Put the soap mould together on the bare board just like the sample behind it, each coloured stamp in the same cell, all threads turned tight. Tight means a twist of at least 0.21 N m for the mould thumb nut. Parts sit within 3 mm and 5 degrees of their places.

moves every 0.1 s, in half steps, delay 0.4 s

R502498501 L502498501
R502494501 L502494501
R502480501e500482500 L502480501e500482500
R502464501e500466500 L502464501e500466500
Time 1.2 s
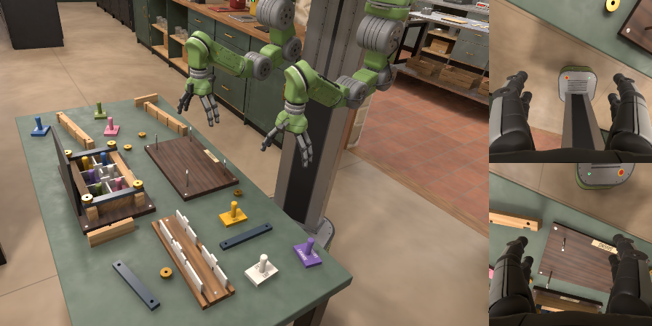C534 R470646538500600500584500445126t518426647i518574647m482574647r482426647e523611587 L547646482500600500416500555126t518574647i518426647m482426647r482574647e601609529

R502448501e498452499 L502450501e498452499
R503444502e498448499 L503446502e498448499
R502448501e500450500 L503448502e500450500
R502454501e500454500 L502452501e500454500
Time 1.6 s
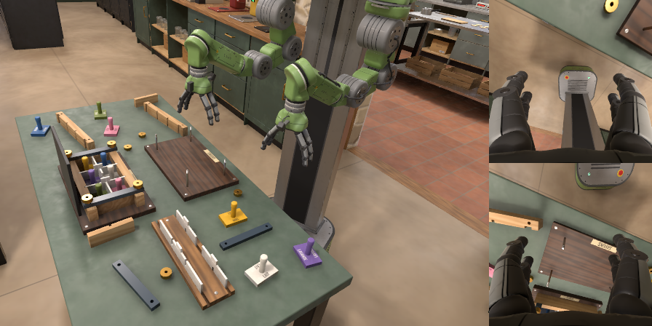C534 R470643538500600500584500445126t518426647i518574647m482574647r482426647e523609587 L546643481500600500416500555126t518574647i518426647m482426647r482574647e601607529

R502454501e498456499 L502454501e498456499
R502458501e500460500 L502460501e500460500
R502472501e502472501 L502474501e501470503
Le500488500
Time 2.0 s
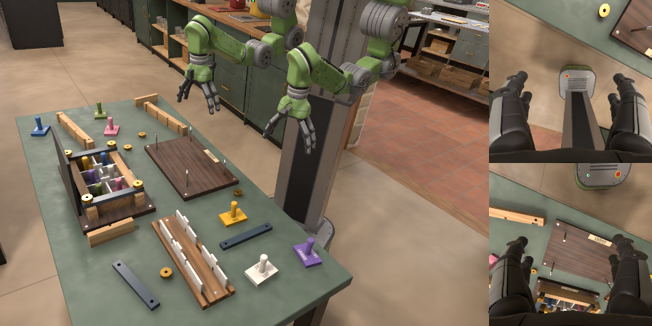C534 R470633538500600500584500445126t518426647i518574647m482574647r482426647e523599587 L547633482500600500416500555126t518574647i518426647m482426647r482574647e601597529

hold
Re500500500 L502498501e500500500
Le500498500
hold
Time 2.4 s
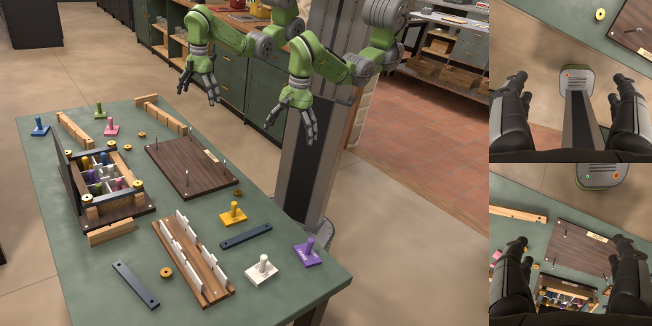C534 R470626538500600500584500445126t518426647i518574647m482574647r482426647e523591587 L547626482500600500416500555126t518574647i518426647m482426647r482574647e601589529

R498504506500496500500t500505500i500495500m500495500r500505500
R490514515500488500500t500510500i500490500m500490500r500510500
R477526530500474500500t500512500i500489500m500489500r500511500
R456536550499456502500t500510500i500489500m500489500r500511500
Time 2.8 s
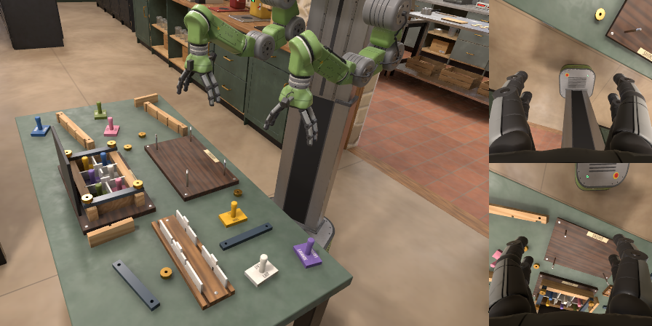C534 R470626538500600500584500445126t518426647i518574647m482574647r482426647e523591587 L547626482500600500416500555126t518574647i518426647m482426647r482574647e601589529

R437542571499436502500t500507500i500489500m500489500r500511500
R420544588500420500500t500505500i500489500m500489500r500511500
R409546598500410500500t500505500i500489500m500489500r500511500
R406548603499406502500t500506500i500489500m500489500r500511500
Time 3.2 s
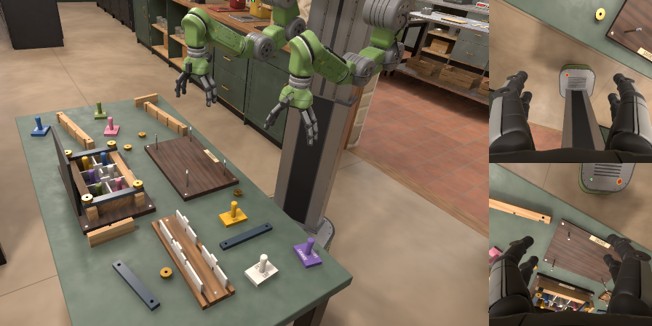C534 R467630542500600500590500457110t518437647i518563647m482563647r482437647e523592587 L547626482500600500416500555126t518574647i518426647m482426647r482574647e601589529

R408550599499408504500t500507500i500489500m500489500r500511500
R418550592499416504500t500508500i500489500m500489500r500511500
R432550575501430503500t500508500i500489500m500489500r500511500
R452550557501450503500t500509500i500489500m500488500r500511500
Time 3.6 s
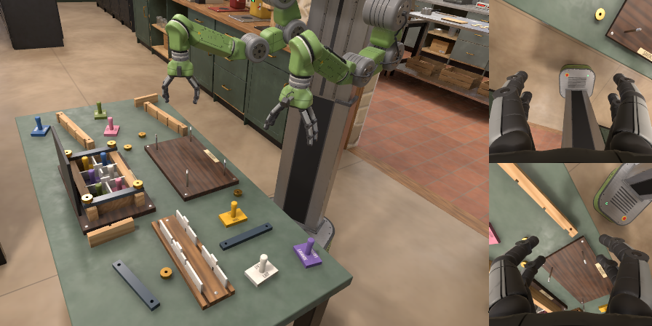C534 R450639559502600499599499512090t518444647i518550647m482550647r482450647e519594590 L547626482500600500416500555126t518574647i518426647m482426647r482574647e601589529

R472550534502468504500t500509500i500495500m500495500r500505500
R490550515t500509500i500495500m500495500r500505500
R499544504501496503500t500511500
R503530499t500505499i500489498m500489498r500511498
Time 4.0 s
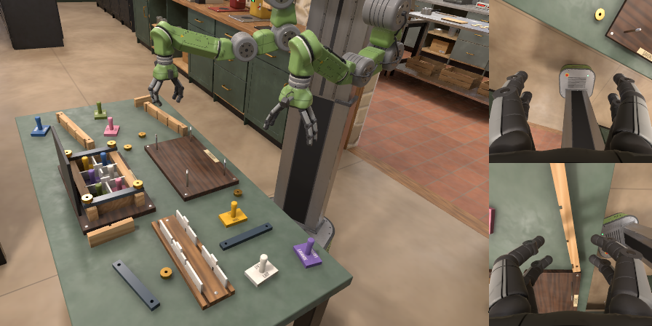C534 R434650576502600499578499562068t518454647i518538647m482538647r482462647e509595592 L546626482500600500416500555126t518574647i518426647m482426647r482574647e601589529

R503516499t500501500i500498500m500499500r500502500
Rt500503499i500498499m500498499r500502499
R502500501t500503500i500504500m500504500r500496500
hold
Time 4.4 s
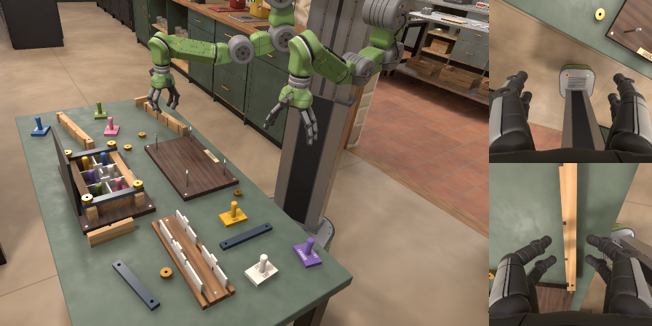C534 R431660579501600500572500570050t518466647i518532647m482532647r482468647e507598593 L546626482500600500416500555126t518574647i518426647m482426647r482574647e601589529

hold
hold
R504498501
R506496502
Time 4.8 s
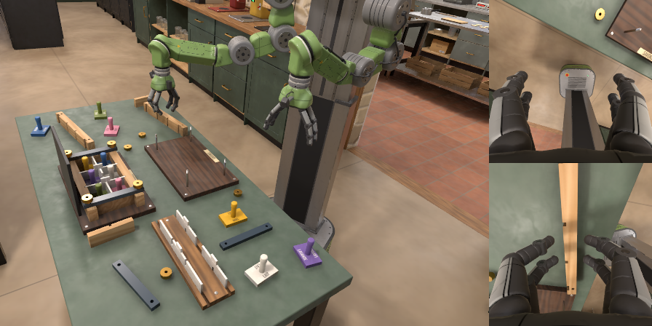C534 R431662579500600500572500570045t518469646i518530646m482529646r482471646e507599593 L546626482500600500416500555126t518574647i518426647m482426647r482574647e601589529

hold
hold
hold
R500504500t500502500i500499500m500499500r500501500
R500514500t500504500i500496500m500496500r500504500
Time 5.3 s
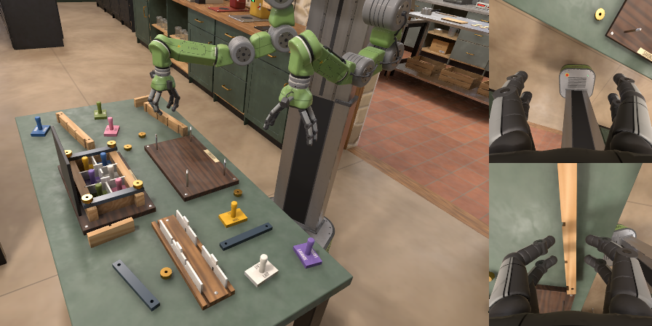C534 R431661579500600500572500569046t518469646i518531646m482531646r482469646e507599593 L546626482500600500416500555126t518574647i518426647m482426647r482574647e601589529

R502528501
R502536501
R502532501t500509498i500488497m500488497r500512497
R502520501501500503500t500503500i500496500m500496500r500504500
R503510499t500507501i500493501m500493501r500507501
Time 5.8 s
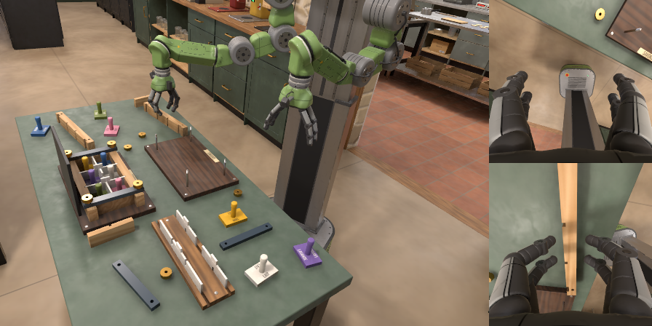C534 R431663579500600500572500569043t518471646i518530646m482530646r482470646e507599593 L546626482500600500416500555126t518574647i518426647m482426647r482574647e601589529

Rt500506501i500495502m500495502r500505502
Rt500507498i500491498m500491498r500509498
Rt500501500i500499500m500499500r500501500
Rt500506498i500493498m500492498r500507498
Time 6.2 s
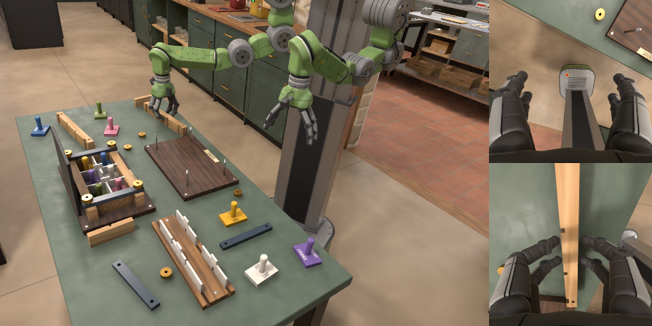C534 R431669580500600500572500569027t518478645i518521645m482521645r482479645e507602593 L546626482500600500416500555126t518574647i518426647m482426647r482574647e601589529

Rt500516495i500479492m500479492r500521492
Rt500525488i500466482m500466482r500534482
Rt500527487i500464480m500464480r500536480
Rt500524487i500466481m500466481r500534481
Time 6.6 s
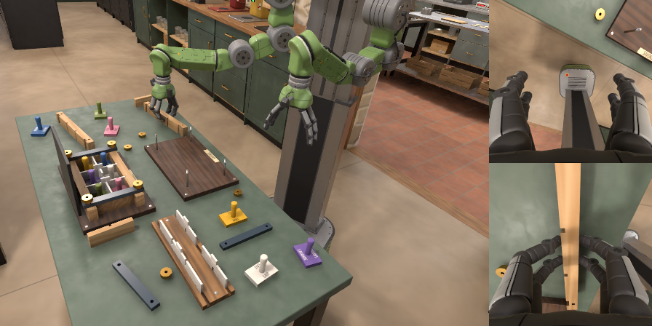C534 R431670579500600500572500570021t518481646i518518646m482518646r482481646e507602593 L546626482500600500416500555126t518574647i518426647m482426647r482574647e601589529

R502492501t500523489i500467483m500467483r500532484
R503476502t500522489i500468483m500468483r500531484
R503458502500498500500i500469484r500530485
R503440499t500521490m500469484
R503428499
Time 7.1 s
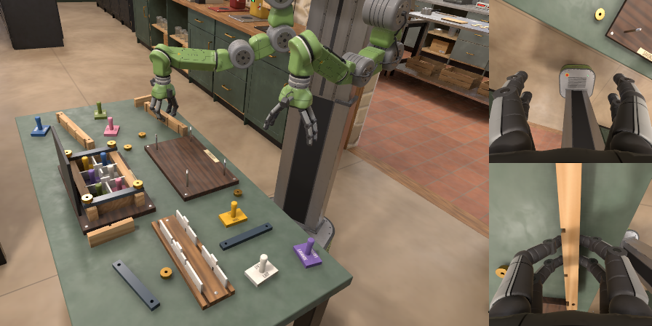C534 R431670579500600500572500570017t518484646i518517646m482517646r482484646e507602593 L546626482500600500416500555126t518574647i518426647m482426647r482574647e601589529

R504422498
R507424493
R517432478500502500500
R533442459500504500500
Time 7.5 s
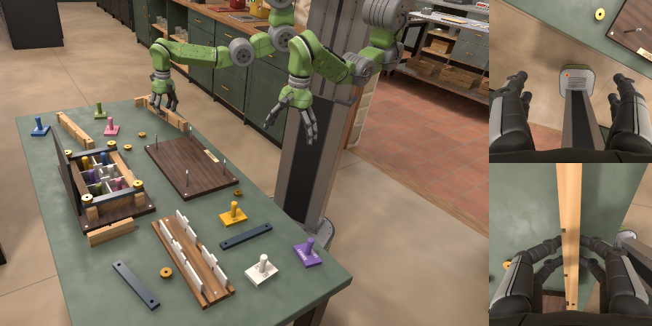C534 R431663580499600500571500570018t518484646i518517646m482517646r482483646e508600593 L546626482500600500416500555126t518574647i518426647m482426647r482574647e601589529

R551454433501506498500
R566464410499508497500
R579474394499508497500
R585480386500508500500
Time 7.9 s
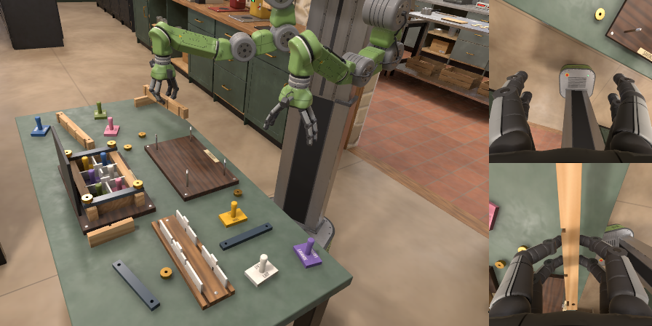C534 R432648578499600500572501570018t518484646i518517646m482517646r482483646e508595593 L546626482500600500416500555126t518574647i518426647m482426647r482574647e601589529

R587488383500508500500
R587496383498510499500
R586502382498510499500
R584504383498508499500
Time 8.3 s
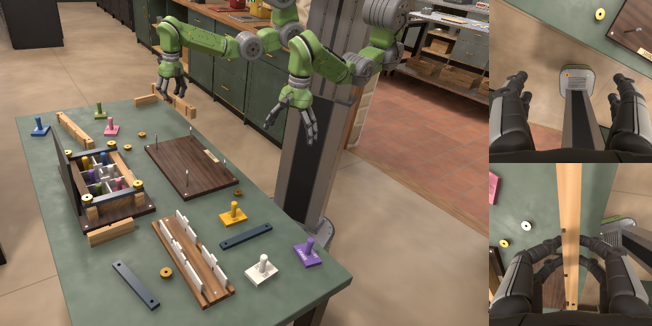C534 R444641561499600500575500566018t518484646i518517646m482517646r482484646e515593590 L546626482500600500416500555126t518574647i518426647m482426647r482574647e601589529

R583508385498508499500
R579512392498508499500
R566514410498508499500
R553514432498506499500
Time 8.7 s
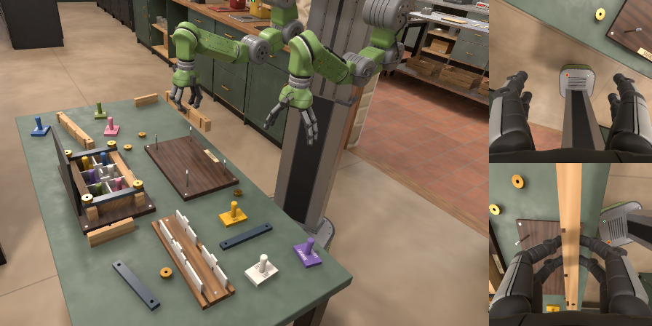C534 R461640537499600501579501561018t518484646i518517646m482517646r482484646e520595585 L547626482500600500416500555126t518574647i518426647m482426647r482574647e601589529

R533514459
R518514481
R506512495
R503508499
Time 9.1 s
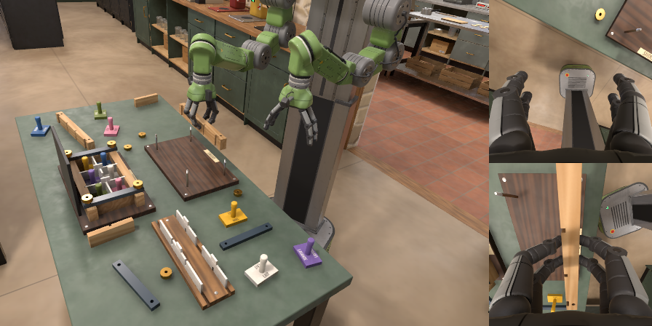C534 R476643516499600501582500557018t518484646i518517646m482517646r482484646e521597576 L546626481500600500416500555126t518574647i518426647m482426647r482574647e601589529

R502506501
hold
hold
hold
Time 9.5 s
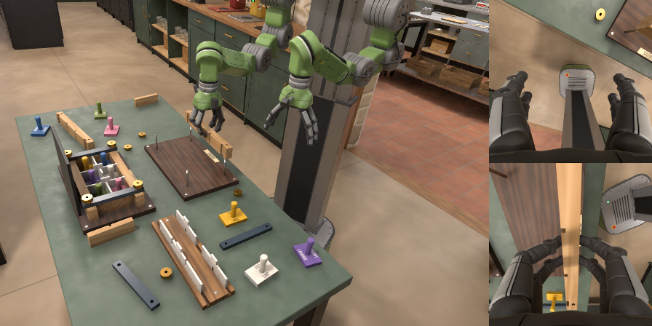C534 R481646510499600501583500556018t518484646i518517646m482517646r482484646e521599574 L547626482500600500416500555126t518574647i518426647m482426647r482574647e602589529

R500502500498502499500
R497508501
R497514501498500499500
R499518502
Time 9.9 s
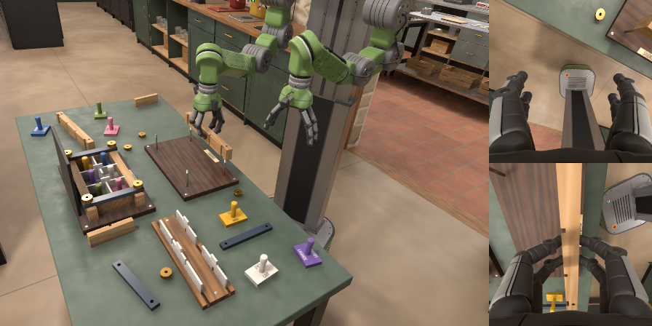C534 R481647510500600500583500556018t518484646i518517646m482517646r482484646e521600574 L547626481500600500416500555126t518574647i518426647m482426647r482574647e601589529

R502516501
R502512501
hold
hold
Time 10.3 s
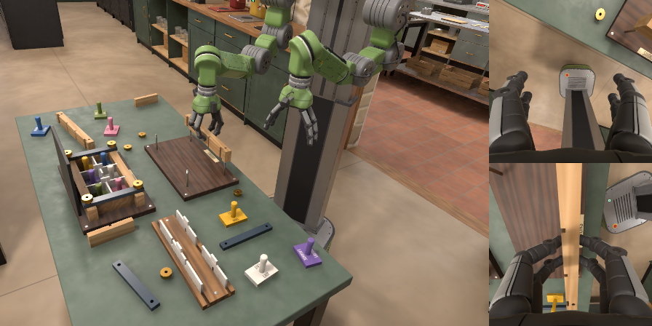C534 R480649509501600500583500555018t518484646i518517646m482517646r482484646e521601574 L547626482500600500416500555126t518574647i518426647m482426647r482574647e601589529

hold
R503504502
R503514502
R503528502
R502538501
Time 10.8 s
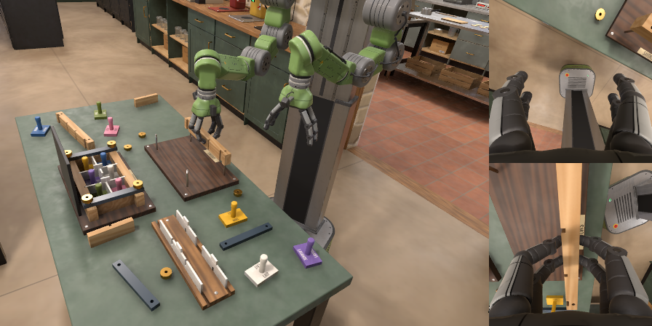C534 R480652509500600499583500555018t518484646i518517646m482517646r482484646e521602574 L547626482500600500416500555126t518574647i518426647m482426647r482574647e601589529

R502548501
R502546501
R502534501
R502522501t500516493i500476489m500476489r500522490e502500501
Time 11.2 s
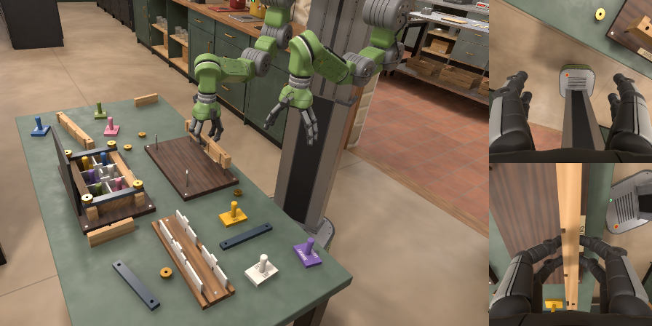C534 R480656509500600500583500555018t518484646i518517646m482517646r482484646e521604574 L547626482500600500416500555126t518574647i518426647m482426647r482574647e601589529

Rt500505498i500491497m500491497r500508497
Rt500499500i500501500m500501500r500499500
Rt500499500r500499500
Rt500499500i500502500m500502500r500499500
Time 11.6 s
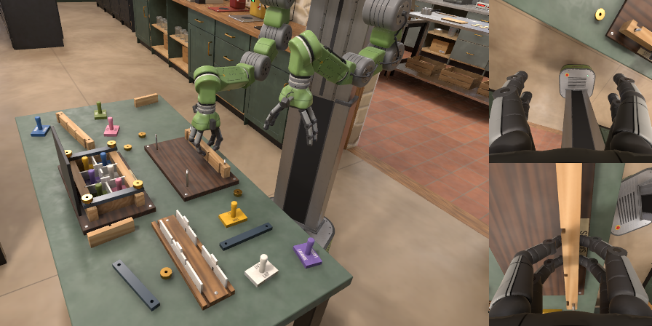C534 R480665509501600500583500555018t518484646i518517646m482517646r482484646e521607575 L546626482500600500416500555126t518574647i518426647m482426647r482574647e601589529

Rt500499500i500502500m500502500r500499500
Rt500495500i500506500m500506500r500495500
R502490501t500491500i500507500m500507500r500492500
R502478501t500493500r500493500
R502456501r500496500
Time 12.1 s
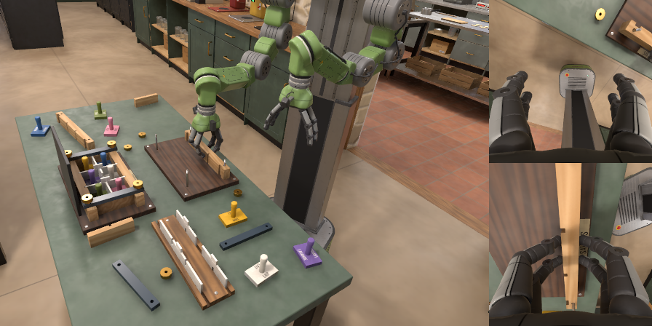C534 R480665509500600499583500555023t518481646i518520646m482520646r482481646e521607575 L547626482500600500416500555126t518574647i518426647m482426647r482574647e601588529

R501438503
R501428503
R502432501
R502448501
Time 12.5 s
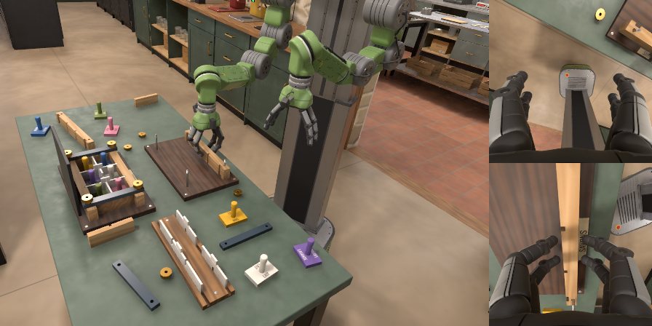C534 R480663509500600499583500555037t518473646i518526646m482526646r482474646e521606575 L547626482500600500416500555126t518574647i518426647m482426647r482574647e601588529

R502466501
R501484503
R502494501
hold
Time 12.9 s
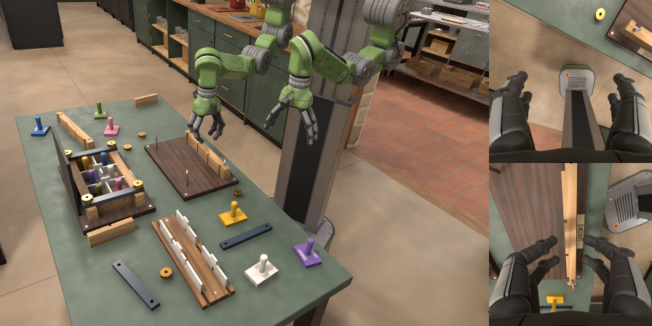C534 R480649509500600499583501555038t518473646i518527646m482527646r482473646e521601574 L547626482500600500416500555126t518574647i518426647m482426647r482574647e601588529

hold
hold
hold
R501498503
hold
